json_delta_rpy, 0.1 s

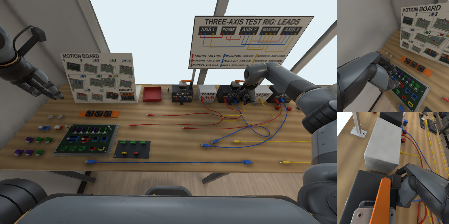R 639 -452 33, 21 31 -93, -36 -86 -37, 0, tips 10 41 105, 25 55 109, 6 45 63, -14 43 56. L 420 401 285, -1 -25 -97, -41 -88 23, 20, tips 16 -28 124, 25 -65 124, 6 -65 124, -13 -41 66. Base. Camera 124 -1 558, 62 1 -78, 1 -100 0

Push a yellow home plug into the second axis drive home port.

{"right": {"position": {"x": 1.1, "y": -0.5, "z": 0.4}, "grip": 0.01}, "left": {"position": {"x": 0.3, "y": -0.5, "z": -0.1}}}
